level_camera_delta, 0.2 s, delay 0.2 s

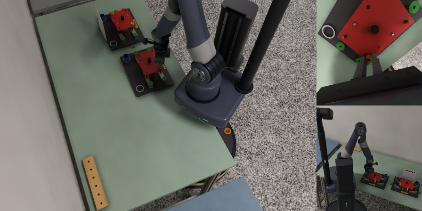R 6 1213 937, -1 100 1, 12 0 99, 16. Base. Camera 2134, 0 87 50, 100 1 0

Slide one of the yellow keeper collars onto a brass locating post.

R499500499500500500496 B500500500
